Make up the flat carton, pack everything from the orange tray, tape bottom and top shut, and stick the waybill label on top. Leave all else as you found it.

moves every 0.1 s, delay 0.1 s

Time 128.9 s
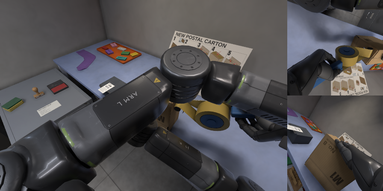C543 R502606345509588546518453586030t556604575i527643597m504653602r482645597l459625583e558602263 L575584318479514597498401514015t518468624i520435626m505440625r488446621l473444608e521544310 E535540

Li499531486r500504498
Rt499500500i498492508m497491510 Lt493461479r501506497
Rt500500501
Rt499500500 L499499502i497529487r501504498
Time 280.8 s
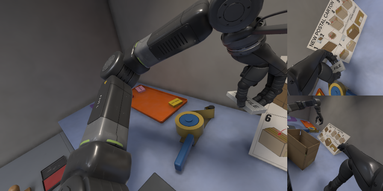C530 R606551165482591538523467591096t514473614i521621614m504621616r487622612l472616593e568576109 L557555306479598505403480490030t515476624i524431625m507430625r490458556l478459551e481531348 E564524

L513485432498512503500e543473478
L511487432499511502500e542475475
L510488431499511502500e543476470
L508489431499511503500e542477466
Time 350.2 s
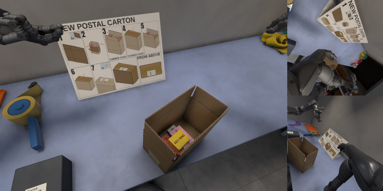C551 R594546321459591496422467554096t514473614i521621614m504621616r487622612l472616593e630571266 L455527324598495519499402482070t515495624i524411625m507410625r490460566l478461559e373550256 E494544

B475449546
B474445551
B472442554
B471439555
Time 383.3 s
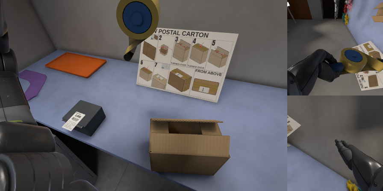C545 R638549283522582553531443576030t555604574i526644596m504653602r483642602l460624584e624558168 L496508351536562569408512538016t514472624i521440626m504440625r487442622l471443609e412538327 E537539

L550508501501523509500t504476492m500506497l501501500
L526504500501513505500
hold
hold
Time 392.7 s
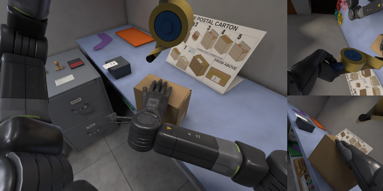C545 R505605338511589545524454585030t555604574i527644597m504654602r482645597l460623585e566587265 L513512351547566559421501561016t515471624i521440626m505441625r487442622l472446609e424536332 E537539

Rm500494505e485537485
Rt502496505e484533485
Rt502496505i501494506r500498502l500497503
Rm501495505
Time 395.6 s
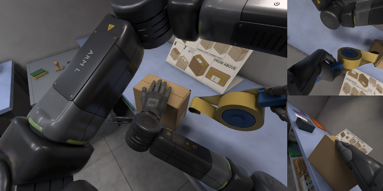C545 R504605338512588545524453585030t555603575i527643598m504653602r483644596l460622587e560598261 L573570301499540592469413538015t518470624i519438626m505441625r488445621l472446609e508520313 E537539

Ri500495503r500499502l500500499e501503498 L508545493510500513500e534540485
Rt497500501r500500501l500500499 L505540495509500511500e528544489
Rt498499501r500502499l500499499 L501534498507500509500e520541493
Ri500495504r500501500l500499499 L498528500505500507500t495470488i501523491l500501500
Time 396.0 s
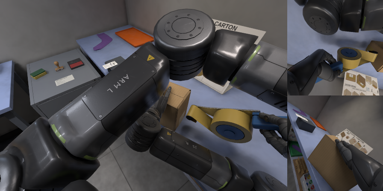C545 R504605338512589545524454585029t554604574i527643596m504654601r482645596l460623586e560597261 L575585299493529595482406527015t518470624i519438626m505441625r488445621l472446609e520537308 E537539

Rt497500503i500497502r500500501l500499499 L497517500503500504500
Ri500498502r500498503l500499499
Rt495500503l500500498
Rt497498503i500495507l500500497
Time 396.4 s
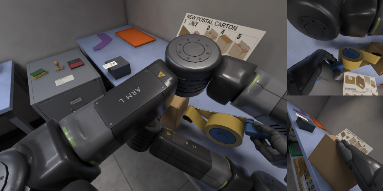C545 R504605338512589545524454586029t554605574i527644595m504654601r482646596l460623585e560597261 L575591299492525596486404524016t517471625i523439626m505441625r488445621l472447609e521540307 E537539

Rt498498503m502493508r500498503l500501497 L500498500501500501500
Rt498498504i500494508r500497504l500501497
Ri500495506r500498503l500499500 L499499500
Rt497499504i500493507m502492509r500498502l500500501 L499500503
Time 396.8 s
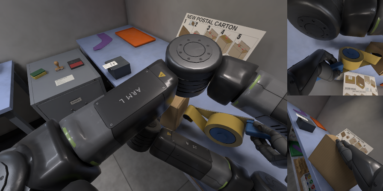C545 R504605338511589545524454585030t553605574i527644596m504655601r482647596l460624582e560598261 L575591299492525597486404523016t517471625i523439626m505441625r488445621l472447609e521540307 E537539

Rt496499504i500493507 L500503509e498512506
Rm502492508r501497503l500500502 L500504512e497516508
Rt496499504i500492508m502493507r501496504l500498503 L498504511t495469487i497521491m500508497l500499500
Rm502493507r501498502 L496501508
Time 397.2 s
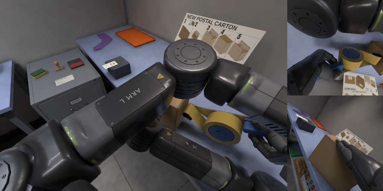C545 R504605338511588545524453585029t553605574i526643597m504654602r482646597l460624583e560597260 L575592302492525596486404524016t517471625i523439626m505441625r488445621l472447609e520544310 E537539

Rm502492508r501497503l500499501 L494500506
Rt497499503i500493508r501498501 L494499504
Rr501497502 L496499502501500501500r500500501
Ri501494507m502493507r500498501
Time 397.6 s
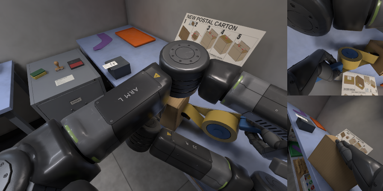C545 R504605338512588545524453585029t553604575i527643597m504653602r482645598l460623585e560598261 L573593305492525597486404524016t516471625i519438626m504441625r488445621l472446609e518544312 E537539

Rr500499500
Rr500500499 Li501522491r500505498
Ri500495506r500500498
Ri500495505r500500498
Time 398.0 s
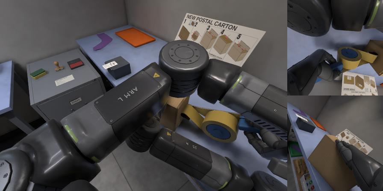C545 R504605338511588546523453585029t553604575i527643597m504653602r482645597l460623585e560598261 L573593305492525597486404523016t516471625i521439626m504442625r488447621l472446609e518544312 E537539

Rt496500502i500493507r500502496
Ri500490510r500501496
Ri500494505r500503494 L498497502
Ri500495505r500501496 L498493501
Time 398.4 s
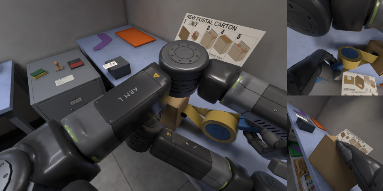C545 R504605338511588546524453585029t552604575i527643598m504653602r482646596l460623585e560598261 L573593305492525597486404524016t516471625i522439626m505442624r487448621l472446609e518544312 E537539

Ri500495504r500499502 L498489501
Ri500495504r500499502l501499501 L498487501t494468487r500501500
Ri500494504r500499503 L497487501
Rt497500501r500498503 L497487500
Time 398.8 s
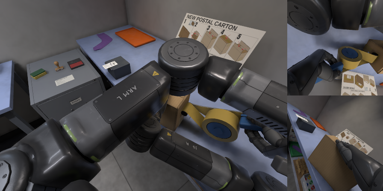C545 R504605338511588546524453585029t552604575i527643597m504653602r482647595l460623585e560598260 L573590305492525597486404524016t516471625i522439626m505442624r487448621l472446609e518542312 E537539

Ri500493505 L498486500
Ri500496503 L498486500t494468486m500506498r500499500
Rt496500503i501498502m501492509 L498486500
L497487500
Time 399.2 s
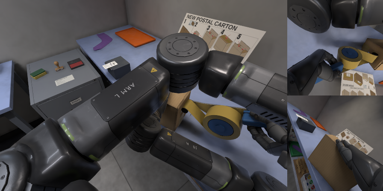C545 R504605338511589545523453585029t552605573i527643595m505654601r482646596l460623584e560598260 L573585304492525597486404524016t516472625i522439626m504442624r487448621l472446609e518540312 E537539

Rt496499503r500498503l500498502 L498487500i498521492r501503499
Rt498498503i500494507r500497503 L498487501
Rr500497504 L498487501
Rt498498504i500497504r500497504l500498503
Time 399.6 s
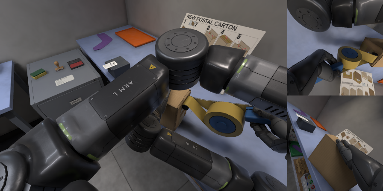C545 R504605338511589545523454585029t552605573i527644595m504654601r482646596l460623584e560598261 L573580304492525597486404524016t516471625i521439626m504442624r488448621l472446609e517538312 E537539

Rt500498504i500496505m501491509r500497504l500498503 L498496500
Rr500498502
Rt499498503i500495506m501491509l500498502
Rt498499503i500495506r500498502
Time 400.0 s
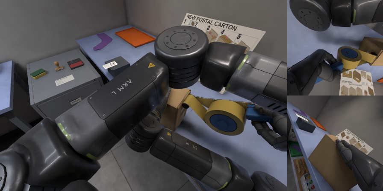C545 R504605338511588545523453585029t553605574i527644596m505654601r482646596l460623585e560598261 L573579304492525597486404523016t516471625i521439626m504442624r488448621l472446609e517537312 E537539

Ri499493507r500496504
Rt499498503i499494507
Rt498498503m501491509 L498498501
L497497500
Rt501498503m501491509 L497496500e498495500
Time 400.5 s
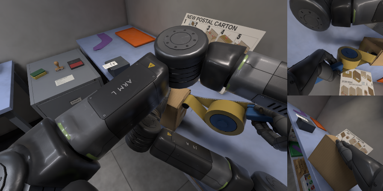C545 R504605338511588546523453585029t552604574i527643597m504653602r482645597l460623585e560598261 L572579304492525597486404523016t516471625i521439626m504442624r488448621l472446609e517537312 E537539

Rt503498503r500496504 L496496501e498491499
Rt501498503 L497498501e498489498
Rt499499503r500496505 L497502501t493468486i499522491r500501500e499492498
Rt498499502 L497505501e500495498
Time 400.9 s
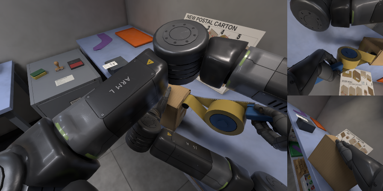C545 R504605338511588546523453585029t553604575i527643597m505653602r482645597l460623585e560597261 L572579304492525597486404523016t516471625i522439626m504442624r488448621l472446609e516534311 E537539

Ri499494506 L497506501
L497506501
Rt499499502 L497507502t493468486r500500499
Rt500499502 L497505502
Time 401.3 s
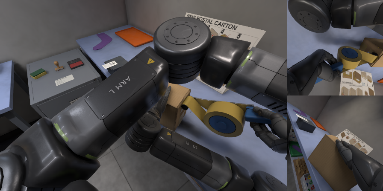C545 R504605338511588546523453585029t552604574i527643597m505653602r482645597l460623585e560597261 L572581303492525597486404524016t516471625i522439626m504442624r488448621l472446609e517534311 E537539

Ri499495505
L497500502m500506499r500502499
Rt499499502
Rr499496504
Rm500492509
Ri499495506l499499501
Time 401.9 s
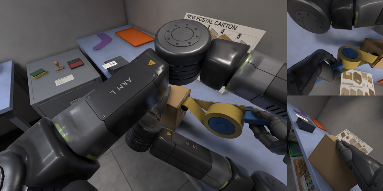C545 R504605338511588545523453585029t553604574i527643597m504653602r482645597l460623585e560597261 L572582303492525597486404524016t515471625i522439626m504442625r487448621l472446609e517535311 E537539

hold
L497502503
Rm501491509 L497506503
Rr500495505l500499501 L497508503
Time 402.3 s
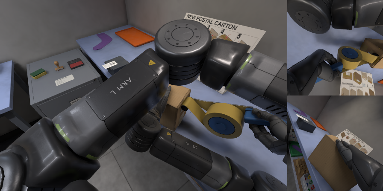C545 R504605338511588545523453585029t552605574i527644597m504654602r482645597l460623585e560597261 L572583303492525597486404524016t515471625i522439626m504441625r487448621l472446609e517535311 E537539

L497507503
Rm501492508 L497504503
hold
hold
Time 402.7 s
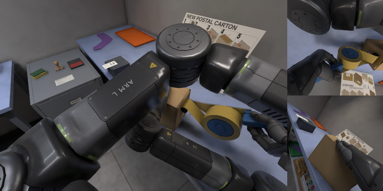C545 R504605338511588545523453585029t552605574i527644597m504653602r482645597l460623585e560597261 L572585303492525597486404523016t515471625i522439626m504441625r487448621l472446609e517537311 E537539

Ri500494505 L498492502
Rr500495506 L499484501
Rl501499501 L500477499
Ri500493507 L500474498500500500500
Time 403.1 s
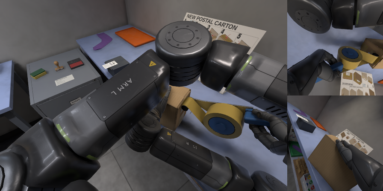C545 R504605338511588546523453585029t552605574i527643596m504653602r482645597l460623585e560597261 L572579303492525597486404524016t515471625i522439626m504441626r487448621l472446609e517534310 E537539

Ri500494507r501495505 L498469500497500496500m501507497e490480503
Rl500499502 L495466502493501491500e480472509
Rm501492508 L491462504490501486500e469468516
Ri500495506 L488460505488501483500e461469520
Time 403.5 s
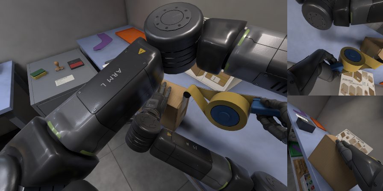C545 R504605338511588546523453585029t552604574i527643597m504653602r482645597l460623585e561598261 L571569304496534594475409532016t512471624i523440626m505440626r487447621l472446609e510525314 E537539

L486461506487501482500t498468487e458476522
Rl500498502 L485462507486500482500e458486523
L483464510486500482500e455495526
Rr500495506 L481465512486501482500t499468487
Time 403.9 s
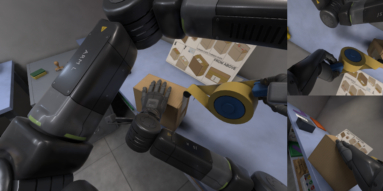C545 R504605338512588546523453585029t552604574i527643597m504653602r482645597l460623586e561598260 L565553307510553584451429551016t512471624i523440626m505440626r487447621l472446609e493518324 E537539

Rl500499501 L478468515487501482500
L476471517487500482500e452517526
Ri500495505r500495505 L474475519487500482500t500468487
Rr500496505 L473478520488500483500
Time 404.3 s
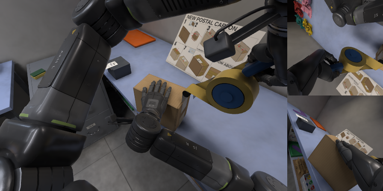C545 R504605338512588546523453585029t552605574i527643597m504653602r482645598l460623585e561598260 L558543313524563574438452562016t512471624i523441625m505440626r487446621l472446609e474524334 E537539

Rl500499501 L473481521489500484500t501468487l501501500
Rr500496504 L472484521489501485500
Rr501495505 L472488521490501486500
Rr501495506 L474492520491500488500t502467486
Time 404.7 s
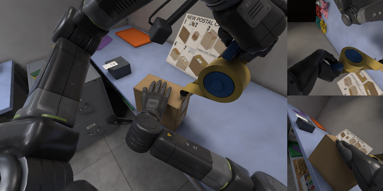C545 R505605338512588546523453585029t552604574i527643597m504653602r482645598l460623585e561598260 L547537321539567563431476568016t512472625i523441625m505440626r487446621l473446609e454534339 E537539

Rr501495505 L484495513494499492500
Rm501492507r501496504
Rr501496503 L501499499t503467487
hold
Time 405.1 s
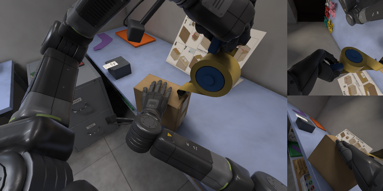C545 R505605338512588546523453585028t552604574i527643597m504653602r482645598l460623585e561598260 L543537324544567560429485569016t512472625i523441625m505440626r487446621l473446609e447538339 E537539

Rr500496503 Lt504467486
Rm501493507r500496503
Rr500497502 Lt504467486l499500500
Rr500498501l501500500
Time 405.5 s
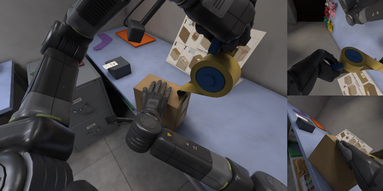C545 R505605338512588546523453585028t552604574i527643597m504653602r482645598l460623585e561598260 L543537324544567560429485569016t513472624i523441625m505440626r487447621l472446609e447538339 E537539

Rm501493508r500499500
Ri500496505r500499499 L501499500
Rr500500498 L501499500499501499500t505467486m500509496l501500500
Rt500499502r500501497
Ri501496504r500501496l500499501
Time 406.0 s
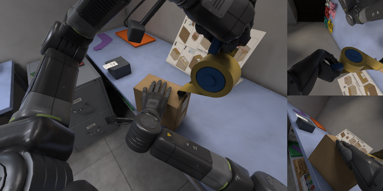C545 R505605338512588546524453585029t552605574i527644597m504654602r482646597l461623585e561598260 L543537324545567559429486569016t514472624i523441625m505441625r487447621l472446609e446539340 E537539

Ri501497504
Rt499499502i501496504m501492509r500503494
Ri501495505r500499501 L501503499500496500500
Rt499499503r500498504l500499502 L502510498499491500500t506467486i497520491r501503499
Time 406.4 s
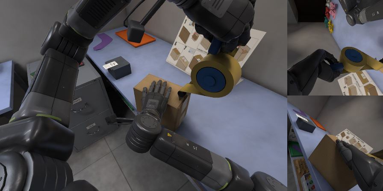C545 R505606338511588545524453585029t552605574i527644596m504654601r482648592l460623584e561598260 L543537324544567560428486568016t514472624i523441625m505441625r487447621l472446609e446539340 E537539

L502513498499490500500
Rm501491509r500498503 L500512499499493499500
Ri501495506r500499502l499498502 L498508501499496499500
Rt497499503 L496505503
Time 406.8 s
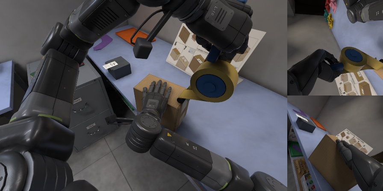C545 R505606338512588545524453585029t552605574i527644596m504654601r482646596l460624585e561598260 L543542325538568563421488560016t514472624i523442625m505441625r488447622l472446609e446540340 E537539

Ri500494506r500498503l499499501 L495504504
Ri500495505m502491509 L495502505
Ri501494506r501498502l500499501 L495501505
Rr501498503l500499500 L495500505500500500500t508466486r501504498l502502499
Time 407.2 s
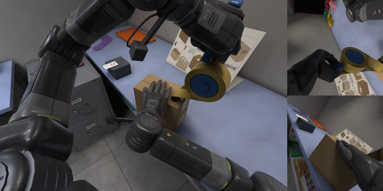C545 R505606338512588545524453585029t551605574i526644596m504654601r482646596l460624585e561598260 L540543326537568563421487560016t513472624i523442625m505441625r488446622l472445609e443541340 E537539

Rm502490510r501498502 L494500505
Rt497499503l500498502 L494500505
Rl500499502 L496500504
Rr500497503 L498501502
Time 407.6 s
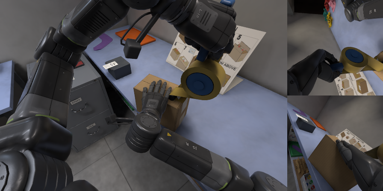C545 R505605338512588546524453585028t551605575i527643597m504653602r482645597l460623585e561598260 L538543328537567564421487560016t514472624i523442625m505441625r488446622l473445609e441542339 E537539

Rr500498501l501498502
Rr501497502
Rr500499501 Lt509466486i496519492l502501500
Rr501497502l500498502
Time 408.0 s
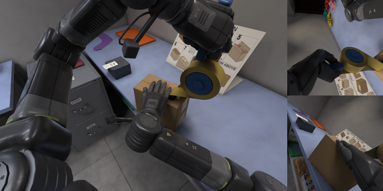C545 R505605338512588545523453585028t551605575i527643597m504653602r482645598l461622585e561598261 L538543328537567564421487560016t514472624i522441625m505441625r488446622l473445609e440542339 E537539

Rr500499500 Li498518493
R503512499t498500502r500498500 Li501515494
R503508499i501495506
R503504499t499499501m503491509r500500497e502496503
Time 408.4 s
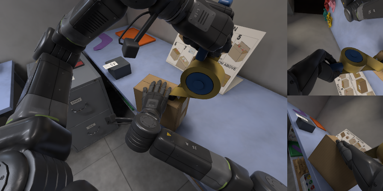C545 R505605338512589545524454585028t551605575i527643597m504653602r482645596l460622586e561598261 L538543328537567564421487560016t514472624i519441625m505440625r488446622l472445609e440542339 E537539

R502499499e503491506 Le497499499
R501494499t501499501i501495505r501500500l500498502e503487507
R497491495496498501500t503499500r500501501e504484508
R493488489497496501500t504500499i501496503m502494506l499501499e506481508
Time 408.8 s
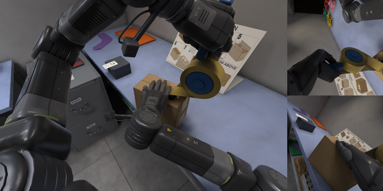C545 R504602337511590542523456587025t552604576i527639601m505649607r483646595l461620588e562592263 L538543328537568564421487560016t514472624i519441625m505440625r488446622l472445609e440541338 E537539

R489488480498494500500t503500498i500501499r500499502l500502498e510478508
R488489474499493500500i499505495m500496504l500502498e513474508 L501500499
R488494469499491500500i499505495m498506494e514478505 L499500501499501499500
R488497466499490500500t501500500m498508492l500501499e511489501 L496500504
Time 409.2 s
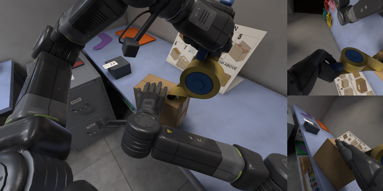C545 R499599328507590542515457589025t555604574i527642598m506646610r482645597l460622586e567584265 L538543328537568563421486560016t514472624i519441625m505440625r488446622l472445609e440541338 E537539

R488499465499490500500m499508492e508500498 L492500506499502499500
R489500466499490500500e505504497 L491501507
R492499478e503503498 L491501508
R497499490500497500500t501500500 L491501508
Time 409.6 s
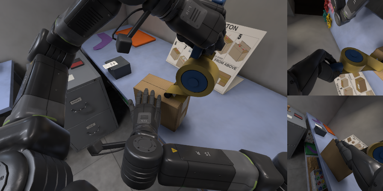C545 R494599316502591542503458591029t556604574i527643597m505654602r482645597l460623585e570584265 L534543331538568563422487562016t514471624i519441625m505440625r488446622l472445609e436542338 E537539

L490501508
Rt499500500 L489501508
Rt497501500 L489500507
Rt496501500 L490500508
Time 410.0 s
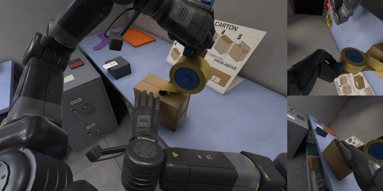C545 R494599315502591542503458591030t556604574i527643597m505654602r482645597l460623585e570584264 L530543335538568563422486562016t514471624i519441625m505440625r488446622l472445609e431544336 E537539

Rt499500500 L490501508
L490501508
L489501508
L490500508t510466486i501516494r500505498l501502499
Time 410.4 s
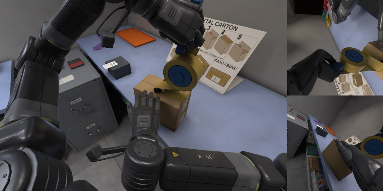C545 R494599315502591542503458591030t555604574i527643597m505654602r482645597l460623585e570584264 L525543339538568563422486562016t514472624i519441625m505440625r488446622l472445609e427546335 E537539

L494500505
L498501501
hold
hold
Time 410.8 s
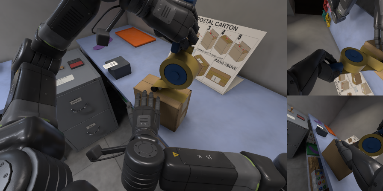C545 R494599315502591542503458591030t555604574i527643597m505654602r482645597l460623585e570584264 L524543340538568563422487562016t515472624i520441625m505440625r487446622l472445609e425546335 E537539

hold
L495501504499501499500
L490501508
L486501511
L486500511
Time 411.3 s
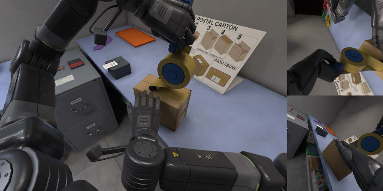C545 R494599315502591542503458591030t555604574i527643597m505654602r482645597l460623585e570584264 L521543342539568562423486562016t515471624i520441625m505440625r487446622l472445609e422547333 E537539

L486501511499501499500
L487501510
L487501510
L486501510
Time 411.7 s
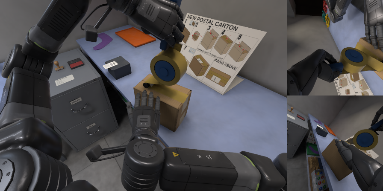C545 R494599315502591542503458591030t555604574i527643597m505654602r482645597l460623585e570584264 L515543347539568562424487563016t515471624i520441625m505440625r487446622l472445609e418549331 E537539

L486501511499501499500t510467486m499510496r501506497
L486500511
L485494511497500497500
L484488510496500494500
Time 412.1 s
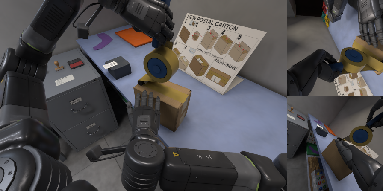C545 R494599315502591542503458591030t555604574i527643597m505654602r482645597l460623585e570584264 L510543351540568561424487564016t515471624i520440625m504440626r487446622l472445609e413550329 E537539

L483483509495500493500
L484482508495500493500t507468487i500519493r501505498
L490486504t503471488i500522491m501511495
L497493500499500498500t499472488i500524490r500501500
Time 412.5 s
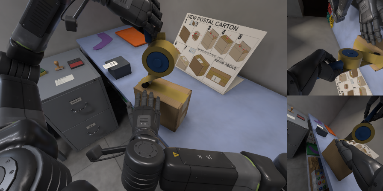C545 R495599315502591542503458591030t555604574i527643597m505654602r482645597l460623585e571584264 L503537355545569557424497564014t523468623i520437627m503441625r488450620l473446609e410550326 E537539

Lt498472488r501500500
hold
Lt497471488
R500499499
